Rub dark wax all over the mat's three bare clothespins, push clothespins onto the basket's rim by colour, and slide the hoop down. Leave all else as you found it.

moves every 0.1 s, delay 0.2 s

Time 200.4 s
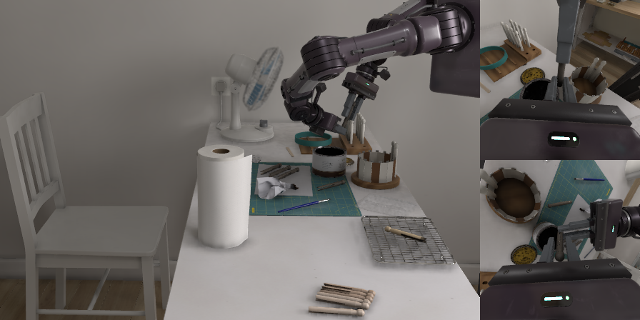C518 R586626743462588473425453454021e663538812 L583635742570548553560500420011e553561637

R499504499
L503498501500500500500
L503498501
hold
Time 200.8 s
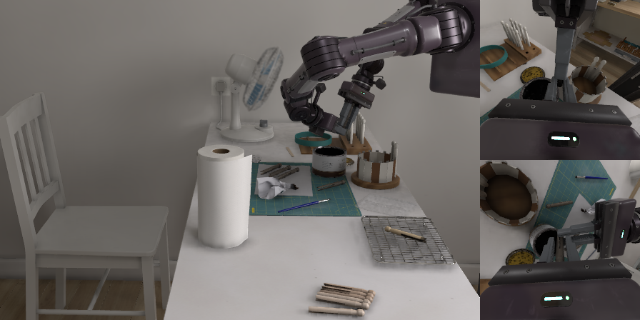C518 R584631742462588473425453454019e659541810 L583635741569548553561500421011e553561637

hold
L503497501501500500515
hold
hold
hold
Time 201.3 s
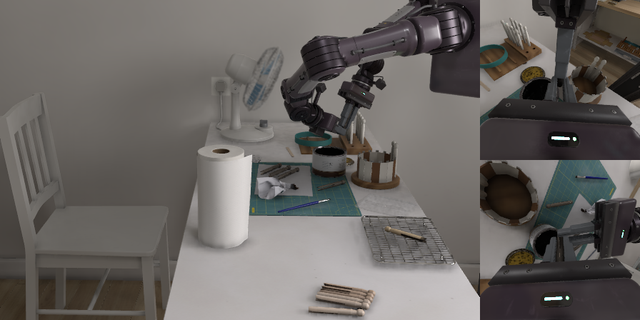C518 R584631742462588473425453454013e659542810 L583635741569549553561500421011e553561637

hold
hold
L500499499
L497497497
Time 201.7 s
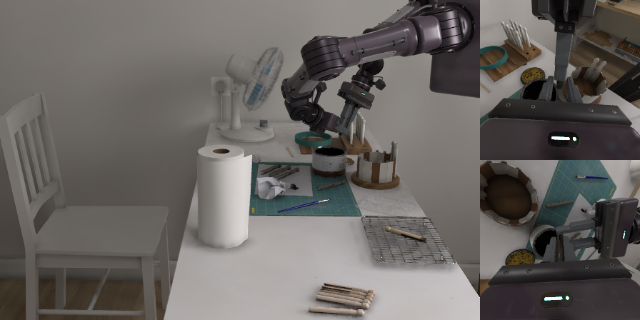C518 R584632742462588473424453454013e659542810 L583634742569548554561501421026e553561637

R502499500 L493494493
R505499500501500499500 L484487486
R510499499502499498500 L477482481
R521500498505498495500 L480485484
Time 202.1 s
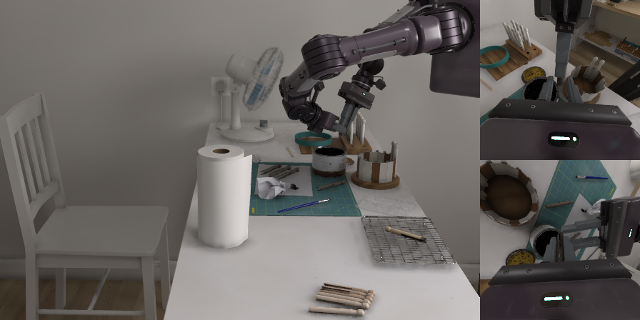C518 R584632742462589473424454454013e659542810 L580633739569548554561501421026e553560636

R534501499509496491500 L489491491
R546501498512494486500 L497496496
R554501498514494483500e479479485
R553500499513494484500
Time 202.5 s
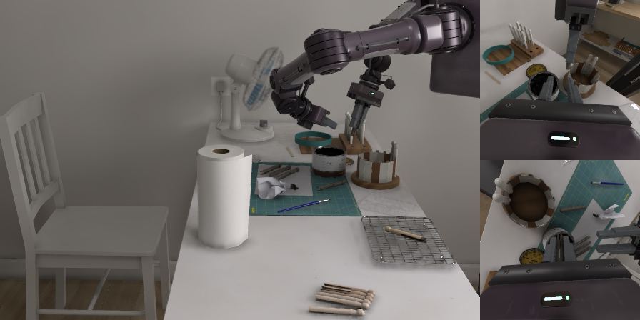C518 R595632741473594481422467446013e658539809 L573627734569548554561501421026e554556631

R546499499511494486500
R533499500508496490500
R521500500505498493500
R511500500
